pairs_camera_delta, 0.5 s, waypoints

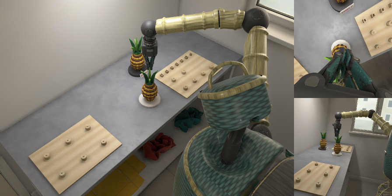R 15 -181 1513, 1 69 73, 100 0 -1, 4. Base. Camera 1997, -1 -68 -73

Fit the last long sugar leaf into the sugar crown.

position x=+0 y=+2 z=+2 rotation rx=+0.0 ry=-0.2 rz=-0.2 grip=-3 | base forward=+0 left=+0 turn_left=+0.0
